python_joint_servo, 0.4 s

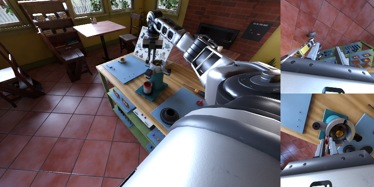R joints 68 55 -46 56 -115 104 -136, 502 -510 1020, 0 0 -100, -78 -63 0, 15. L joints 70 62 -69 124 -96 98 -60, 359 240 1003, 0 0 -100, 87 -50 -1, 52. Torso joints 470. Base. Head -42 47. Camera 99 -53 1343, 51 -46 -73, -67 -74 0
right.servo_j([1.195, 0.959, -0.804, 0.972, -2.013, 1.811, -2.371])
right.gripper.move(0.015)
left.servo_j([1.221, 1.082, -1.211, 2.162, -1.677, 1.706, -1.049])
left.gripper.move(0.052)
torso.move(0.470)
base.move(0.000, 0.000, 0.000)
head.move(-0.732, 0.820)

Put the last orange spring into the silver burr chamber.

right.servo_j([1.147, 0.924, -0.782, 1.198, -1.983, 1.871, -1.943])
right.gripper.move(0.023)
